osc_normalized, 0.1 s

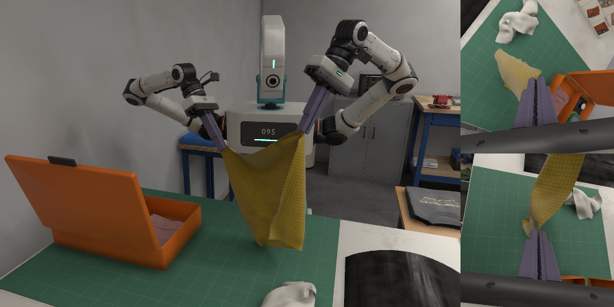R 376 -125 300, 31 51 -80, 94 -28 19, 2. L 490 113 399, 33 -39 -86, 55 -66 51, 2. Base. Camera 1318 81 629, -92 -18 -34, -18 98 -1

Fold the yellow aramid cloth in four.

[0.002, -0.022, 0.029, -0.056, 0.000, -0.037, 1.00, 0.006, -0.004, -0.021, -0.044, 0.063, 0.024, 0.91, 0.000, 0.000, 0.000]
